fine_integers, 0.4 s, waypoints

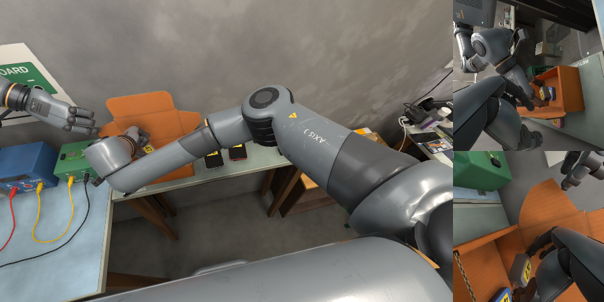R 535 163 98, 22 -41 -88, 93 37 6, 32, tips 17 11 124, 26 75 125, 6 45 64, -14 42 57. L 580 292 202, 45 -43 -78, 69 72 0, 21, tips 17 -20 123, 26 -72 125, 6 -44 75, -13 -40 67. Base. Head -12 55. Camera 121 -15 620, 56 -11 -82, -20 -98 0
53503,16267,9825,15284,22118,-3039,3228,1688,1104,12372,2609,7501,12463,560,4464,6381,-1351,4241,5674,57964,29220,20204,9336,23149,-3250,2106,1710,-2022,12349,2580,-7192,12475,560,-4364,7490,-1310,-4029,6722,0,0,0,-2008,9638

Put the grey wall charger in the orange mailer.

53329,16459,4102,15470,21997,-3076,1685,1946,2947,12155,2514,5997,12162,560,4420,6384,-1326,4111,5813,57953,29267,20204,9381,23106,-3209,2072,1709,-2090,12349,2583,-7230,12491,560,-4364,7423,-1310,-4033,6643,-18,0,-9,-1994,9631
